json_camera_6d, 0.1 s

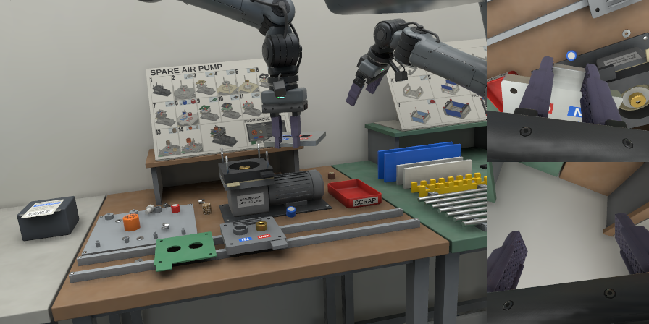R 356 -204 1224, -16 65 75, -73 44 -53, 94. L 103 -46 944, 9 96 24, -93 0 37, 32. Base. Camera 1268, -9 -97 -24
{"right": {"position": [0.356, -0.204, 1.224], "rotation": [0.669, 0.625, -0.402, -0.726, 0.437, -0.531], "gripper": 0.094}, "left": {"position": [0.103, -0.046, 0.944], "rotation": [-0.360, 0.262, -0.895, -0.928, -0.003, 0.373], "gripper": 0.032}, "base": [0.000, 0.000, 0.000]}

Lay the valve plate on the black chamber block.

{"right": {"position": [0.356, -0.205, 1.224], "rotation": [0.669, 0.625, -0.402, -0.727, 0.437, -0.530], "gripper": 0.094}, "left": {"position": [0.056, -0.056, 0.964], "rotation": [-0.151, 0.262, -0.953, -0.985, 0.046, 0.168], "gripper": 0.000}, "base": [0.000, 0.000, 0.000]}
